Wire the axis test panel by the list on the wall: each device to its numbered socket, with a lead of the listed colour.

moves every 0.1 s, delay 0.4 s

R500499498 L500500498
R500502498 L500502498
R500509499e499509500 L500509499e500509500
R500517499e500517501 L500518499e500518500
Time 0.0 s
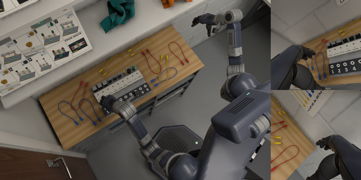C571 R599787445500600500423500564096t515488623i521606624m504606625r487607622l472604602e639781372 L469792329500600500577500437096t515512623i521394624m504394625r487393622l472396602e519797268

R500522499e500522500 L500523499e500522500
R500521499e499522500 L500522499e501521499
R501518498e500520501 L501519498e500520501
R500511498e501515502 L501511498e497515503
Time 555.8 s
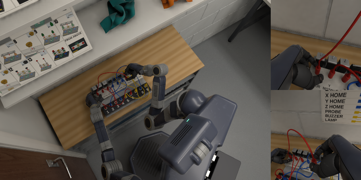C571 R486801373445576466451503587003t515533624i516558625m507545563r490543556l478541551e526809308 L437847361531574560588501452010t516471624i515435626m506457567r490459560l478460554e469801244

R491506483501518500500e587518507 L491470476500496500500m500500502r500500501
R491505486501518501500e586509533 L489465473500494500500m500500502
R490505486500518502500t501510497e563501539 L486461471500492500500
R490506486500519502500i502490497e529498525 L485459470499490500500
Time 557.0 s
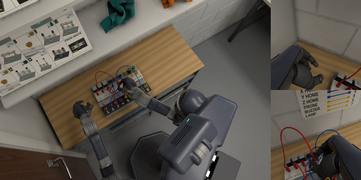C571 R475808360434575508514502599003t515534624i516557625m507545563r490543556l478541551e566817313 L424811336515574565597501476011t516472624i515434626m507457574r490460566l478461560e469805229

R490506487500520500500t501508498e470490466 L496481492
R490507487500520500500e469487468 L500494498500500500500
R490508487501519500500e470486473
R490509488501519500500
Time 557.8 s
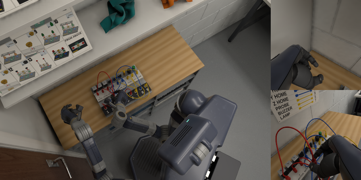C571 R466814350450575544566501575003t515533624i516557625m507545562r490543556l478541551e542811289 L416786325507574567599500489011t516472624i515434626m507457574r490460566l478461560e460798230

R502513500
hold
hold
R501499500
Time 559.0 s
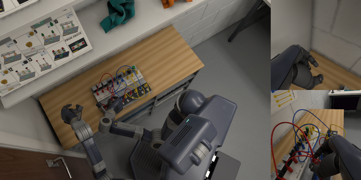C571 R463824347465574557585500553003t515533624i516557625m507545562r490543556l478541551e531805284 L416786326507574567599500489011t516472624i515434626m507457574r490460566l478461560e460798230

R502515496
R502516497
R502515498
R502514499
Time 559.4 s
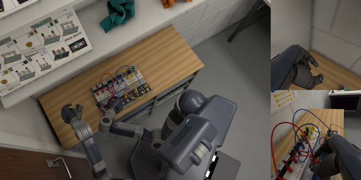C571 R463825347465574557585500553003t515533624i516557625m507545562r490543556l478541551e531806284 L416786326507574567599500489011t516472624i515434626m507457574r490460566l478461560e460798231

R503512501
R505511503
R506511504499500500500t498510497i502489496
R507510504t498512496i503486495
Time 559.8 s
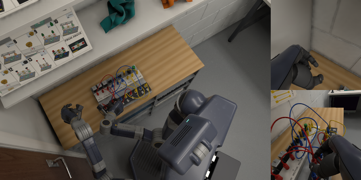C571 R464832346465574557585499553003t515533624i516557625m507545562r490543556l478541551e533807285 L416786326507574567599500489011t516472624i515434626m507457574r490460566l478461560e460798231

R507509504t498514495i503484494
R507507504t498516494i503483493 L501499500
R506505503t498518494i502481492
R504504502i503480492
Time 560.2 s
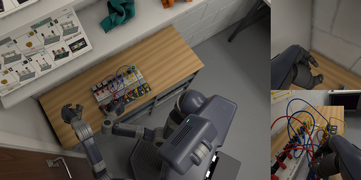C571 R465837347465574557585499552002t519535624i516558625m507545562r490543556l478541551e535808286 L416786326507574567599500489011t516472624i515434626m507457574r490460566l478461560e460798231

Rt499515495i503483494
Rt499510497i501489496
Rt501508498i496491497
hold
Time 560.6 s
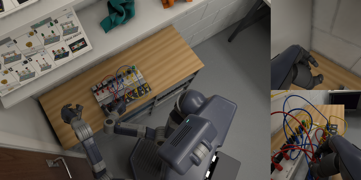C571 R468840348465574557585500553002t518535624i516557625m507545562r490543556l478541551e537809288 L416786326507574567599500489011t516472624i515434626m507457574r490460566l478461560e460797231

hold
Rt501510497
hold
R501499499
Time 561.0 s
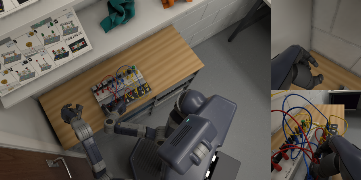C571 R468841348465575557585499553002t514534624i517557626m507545562r490543556l478541551e537810288 L416786326507574567599500489011t516472624i515434626m507457574r490460566l478461560e460797231

R500495498499500503500e499497495
R499490496497500505500e499497494
R497486495
R495485494
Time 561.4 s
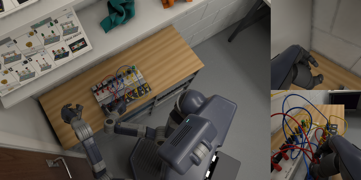C571 R468841348465575557585499553003t514534624i516557626m507545562r490543556l478541551e537810288 L416786326507574567599500489011t516472624i515434626m507457574r490460566l478461560e460797231

R494484494
R495486494
R496490497
R498493499
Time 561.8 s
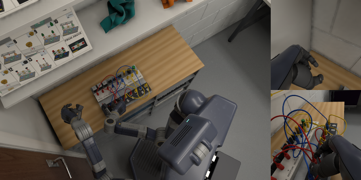C571 R467837347462575555585504553003t514534624i516557626m507545562r490543556l478541551e537809286 L416786326507574567599500489011t516472624i515434626m507457574r490460566l478461560e460797230

hold
hold
hold
R505500504501500499500
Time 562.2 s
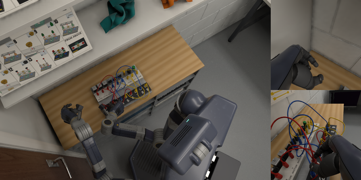C571 R464831344462575555585504553003t514534624i516557626m507545562r490543556l478541551e534807284 L416786326507574567599500489011t516472624i515434626m507457574r490460566l478461560e460797231

R509500508502500498500
R512500509502500499500
R512500509
R508503506
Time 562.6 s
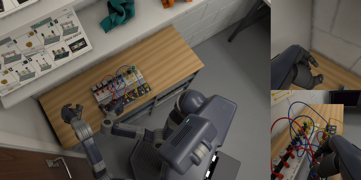C571 R464831345462575555585504552003t514534624i516557626m507545562r490543556l478541551e534806284 L416786326507574567599500489011t516472624i515434626m507457574r490460566l478461560e460797231

R504505502
R503509501
R502511500
R501512500
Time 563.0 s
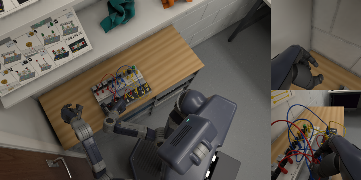C571 R468831348463574557585502553003t514534624i516557626m507545562r490543556l478541551e537809286 L416786326507574567599500489011t516472624i515434626m507457574r490460566l478461560e460797231

R501512499
R499509499
R498506498
R498503498
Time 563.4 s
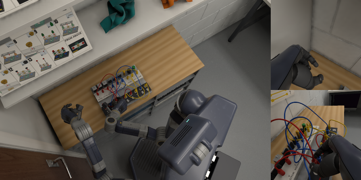C571 R469835349463574557585502553003t514534624i516557626m507545562r490543556l478541551e538810287 L416786326507574567599500489011t516472624i515434626m507457574r490460566l478461560e460797231

R499503499
R500503499
R501503499
R501502500
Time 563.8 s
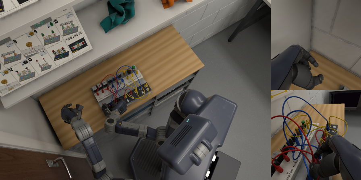C571 R468839348463574557585502553003t514534624i516557626m507545562r490543556l478541551e538810288 L416786326507574567599500489011t516472624i515434626m507457574r490460566l478461560e460797231

hold
hold
hold
hold
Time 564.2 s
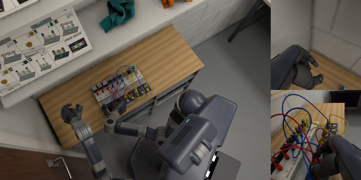C571 R467840348463574557585502553003t514534624i516557626m507545562r490543556l478541551e538810288 L416786326507574567599500489011t516472624i515434626m507457574r490460566l478461560e460797231

R501500500500500499500
R502502500
R502505500t501509498m500500501
R502507500
R503507500l500500501
R503505500t501510497
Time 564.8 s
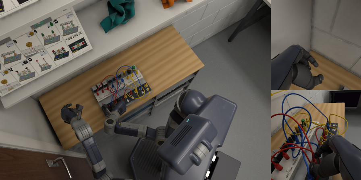C571 R467841348464574557585501553003t514534624i516557626m507545562r490543556l478541551e538809288 L416786326507574567599500489011t516472624i515434626m507457574r490460566l478461560e460797231

R502504500t501512497i502488496
R501503500t500514496i502486495l501500500
Rt500515495i502485494
Rt500519493i503480492
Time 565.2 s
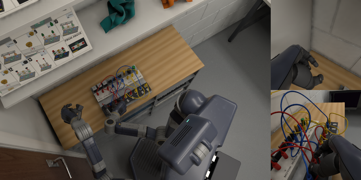C571 R468843348464574557585501553003t515533625i516557626m507545563r490543556l478541551e538810288 L416786326507574567599500489011t516472624i515434626m507457574r490460566l478461560e460797231

R502506500t502525490i505474489
R502509500t501526489i505474488
R502511500
R502513500t500526489
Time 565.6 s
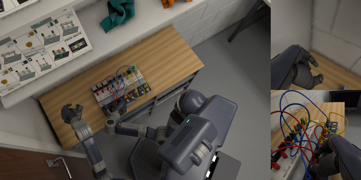C571 R468843348464574557585501553002t516534625i516557626m507545563r490543556l478542551e538810288 L416786326507574567599500489011t516472624i515434626m507457574r490460566l478461560e460797231

hold
hold
R500504501
R499500501
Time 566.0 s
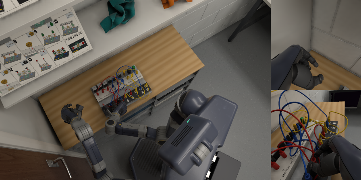C571 R468845348464574557585501553001t519535624i516557626m507545563r490543556l478542551e539810288 L417786326507574567599500489011t516472624i515434626m507457574r490460566l478461560e460797231

R499500500
hold
hold
Rt500525490
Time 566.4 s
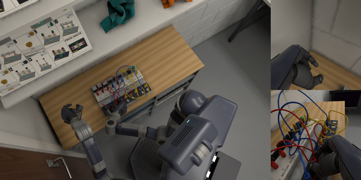C571 R468846348464574557585501553001t520535624i516557626m507545563r490543556l478542551e539810289 L416786326507574567599500489011t516472624i515434626m507457574r490460566l478461560e460797231

Rt499519493i503480491m500499502r500500501l500500501
Rt498505498i501495497m500498506r500499504l501497503
Rt497495500i499507499m500500508r500499506l501497506
Rt497492500i495512500m500500506r500499504l501498507
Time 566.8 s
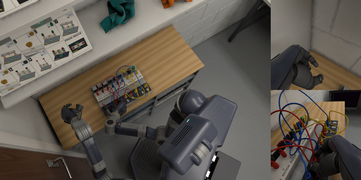C571 R468845348464574557585501552001t518535624i516557626m507545563r490543556l478542551e538810288 L416786326507574567599500489011t516472624i515434626m507457574r490460566l478461560e460797231

Rt497491501i497511501m499500506l500500505
R502499500i496508500r500500502
Rt500499500i496507500m500500502
R502499500
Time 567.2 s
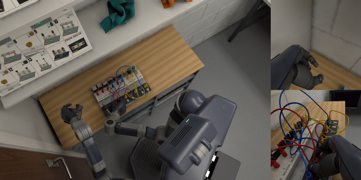C571 R467846348464574557585501553003t517534624i518559625m507544570r490542561l479539556e538810288 L416786326507574567599500489011t516472624i515434626m507457574r490460566l478461560e460797231

R505493497r500500502
R508485492e505499494
R511475487i498503501
R513467483500498500500i498501500r500499501
